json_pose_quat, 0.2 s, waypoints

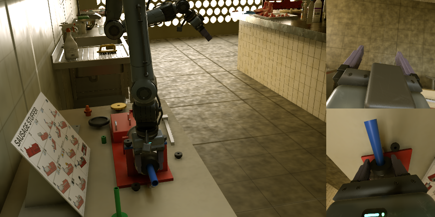R 19 -513 76, 2 12 -99, -100 0 -2, 59. L 466 272 346, 64 6 -77, -3 -99 -10, 94. Base. Camera -101 -1440 643, 17 91 -37, 98 -20 -4
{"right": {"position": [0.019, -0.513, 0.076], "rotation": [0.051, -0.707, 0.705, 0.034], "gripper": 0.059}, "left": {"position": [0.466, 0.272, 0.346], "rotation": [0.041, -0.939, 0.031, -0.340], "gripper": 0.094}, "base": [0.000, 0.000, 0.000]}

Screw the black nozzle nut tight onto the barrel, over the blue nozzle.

{"right": {"position": [0.020, -0.500, 0.074], "rotation": [-0.014, -0.698, 0.706, 0.122], "gripper": 0.045}, "left": {"position": [0.466, 0.275, 0.347]}}
